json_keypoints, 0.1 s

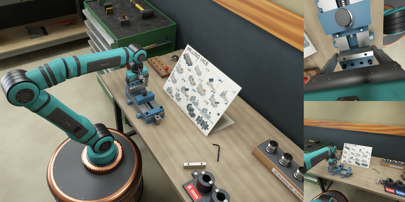R 336 28 895, 0 -1 -100, -100 0 0, 100. Camera -142 -941 1842, 36 62 -70, 87 -50 1
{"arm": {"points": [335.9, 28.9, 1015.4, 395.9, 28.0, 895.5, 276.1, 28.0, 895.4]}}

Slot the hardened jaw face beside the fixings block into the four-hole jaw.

{"arm": {"points": [335.8, 28.1, 1013.8, 400.7, 27.2, 893.8, 270.9, 27.2, 893.8]}}
